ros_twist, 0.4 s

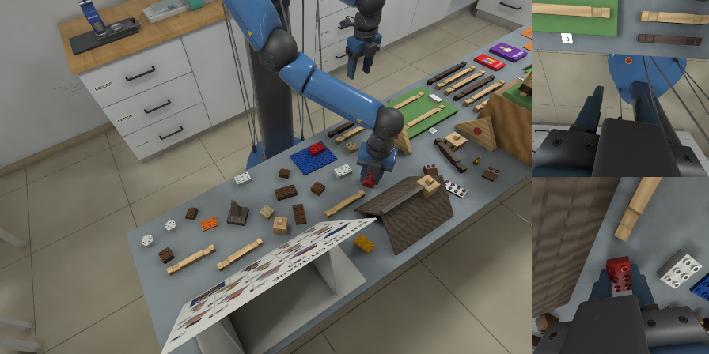R 483 65 21, 0 0 -100, -69 -72 0, 30. L 165 213 151, 0 0 -100, 0 -100 0, 50. Base. Camera 864 -355 750, -58 15 -80, 39 92 -11

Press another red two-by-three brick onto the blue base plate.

right_twist: {linear: {x: -0.025, y: -0.020, z: 0.060}, angular: {x: 0.00, y: 0.00, z: -0.10}}
right_gripper: {position: 0.000}
left_twist: {linear: {x: 0.000, y: 0.000, z: 0.000}, angular: {x: 0.00, y: 0.00, z: 0.00}}
left_gripper: {position: 0.050}
cmd_vel: {linear: {x: 0.000, y: 0.000}, angular: {z: 0.000}}
